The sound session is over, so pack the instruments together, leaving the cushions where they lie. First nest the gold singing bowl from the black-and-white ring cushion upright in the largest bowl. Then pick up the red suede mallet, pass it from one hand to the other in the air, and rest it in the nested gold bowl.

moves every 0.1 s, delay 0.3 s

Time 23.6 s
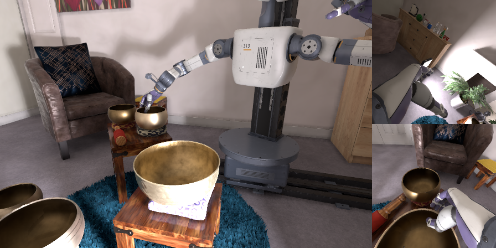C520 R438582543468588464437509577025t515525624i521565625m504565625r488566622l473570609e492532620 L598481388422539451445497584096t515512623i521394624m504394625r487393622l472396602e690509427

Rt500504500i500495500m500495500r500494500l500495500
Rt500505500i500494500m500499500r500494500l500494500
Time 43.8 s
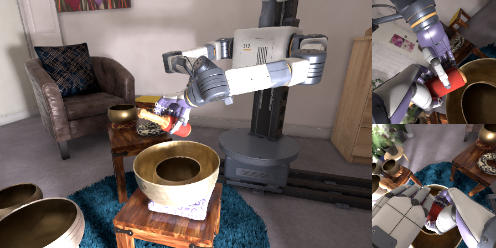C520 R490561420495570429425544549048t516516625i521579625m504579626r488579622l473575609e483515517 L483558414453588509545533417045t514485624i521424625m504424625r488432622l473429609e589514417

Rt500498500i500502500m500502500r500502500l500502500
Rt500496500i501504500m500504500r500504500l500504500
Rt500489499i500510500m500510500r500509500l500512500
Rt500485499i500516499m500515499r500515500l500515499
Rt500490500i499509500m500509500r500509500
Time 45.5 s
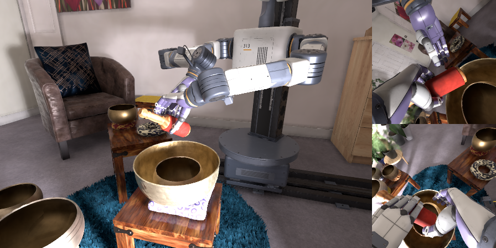C520 R488551435495570429425544549076t515501624i521592625m504593625r487593622l473591609e474511532 L483559413453588507547532417045t516484624i521424625m504425625r488432622l473429609e588514417

R486497527 L500518486493495498500
R492498516 L501512492496497499500
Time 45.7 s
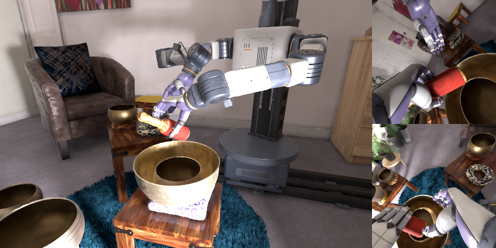C520 R483549445495570429425544549076t515501624i521592625m504593625r487593622l473591609e470511542 L482563409454589502550528418045t516484624i521424625m504425625r488432622l473429609e587515418

R497499507 Lt502463489i499524494
hold
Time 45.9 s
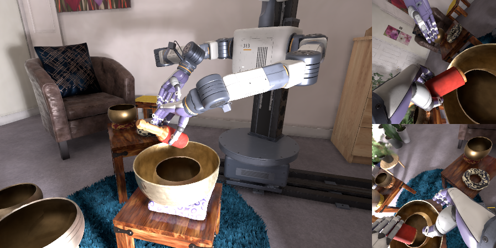C520 R480548453495570429425544549076t515501624i521592625m504593625r487593622l473591609e468510549 L482567405456590495554522419045t516484624i521424625m504425625r488432622l473429609e586515419

hold
hold
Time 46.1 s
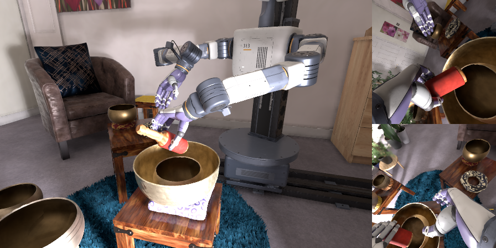C520 R478548455495571429425544549076t515501624i521592625m504593625r487593622l473591609e468510551 L482569404456590492556520419045t516484624i521424625m504425625r488432622l473429609e586516419

R500500500
hold
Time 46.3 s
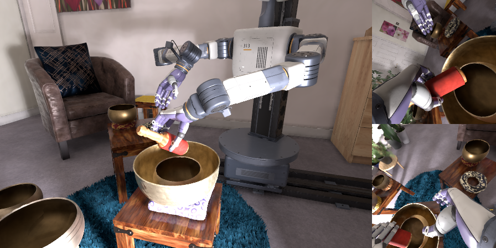C520 R478548455495571429425544549076t515501624i521592625m504593625r487593622l473591609e468510551 L482569404456590492556520419045t516484624i521424625m504425625r488432622l473429609e586516419

hold
L500499500
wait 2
L501508499501497499500
L502519498502494498500
L504532497503490497500
L504538497503489496500
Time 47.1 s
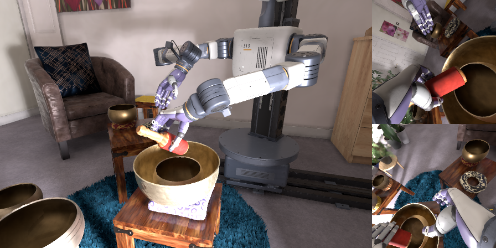C520 R478548455495571429425544549076t515501624i521592625m504593625r487593622l473591609e468510551 L482569404456590492556520419045t516484624i521424625m504425625r488432622l473429609e586516419

L506542500503490496500
L506541503502493498500
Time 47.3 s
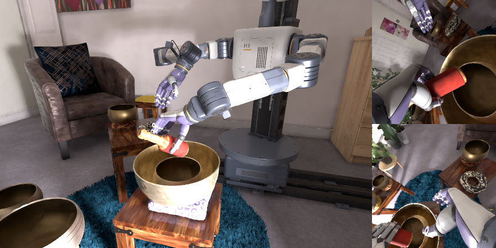C520 R478548455495571429425544549076t515501624i521592625m504593625r487593622l473591609e468510551 L483574403459591491560520423045t516484624i521424625m504425625r488432622l473429609e587519419

L507539505501496499500
R500500500 L506533506
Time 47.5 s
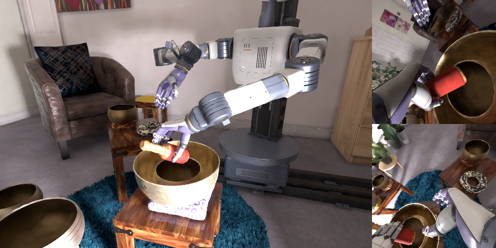C520 R478548455495571429425544549076t515501624i521592625m504593625r487593622l473591609e468510551 L484583402462592490567520428045t515484624i521424625m504425625r488432622l473429609e587523420

L505524507
L504517506
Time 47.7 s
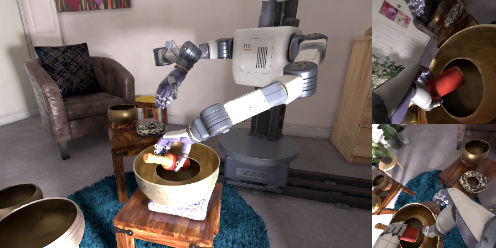C520 R478548455495571429425544549076t515501624i521592625m504593625r487593622l473591609e468510551 L485591403464593490570520432045t515484624i521424625m504425625r488432622l473429609e588527421

L504512504
L503510504
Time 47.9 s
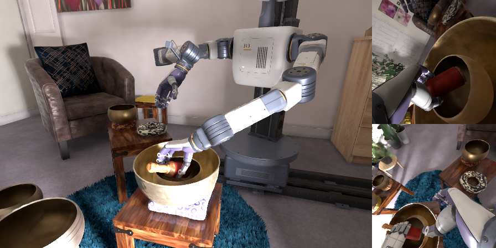C520 R478548455495571429425544549076t515501624i521592625m504593625r487593622l473591609e468510551 L486598405464593489571520432045t515484624i521424625m504425625r488432622l473429609e588530422

L502506503
hold
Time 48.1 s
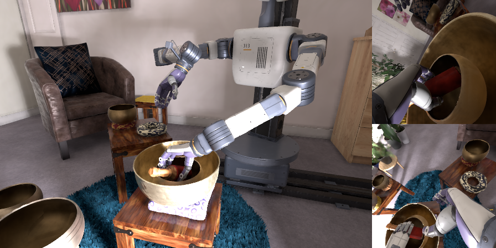C520 R478548455495571429425544549076t515501624i521592625m504593625r487593622l473591609e468510551 L487601406464593489571520432045t515484624i521424625m504425625r488432622l473429609e589532423

hold
hold
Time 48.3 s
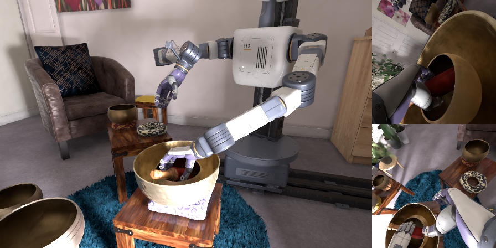C520 R478548455495571429425544549076t515501624i521592625m504593625r487593622l473591609e468510551 L488603406464593489571520432045t515484624i521424625m504425625r488432622l473429609e589533423

Lt500480496i500512498m501507498
Lt501500500i500501500m500501500
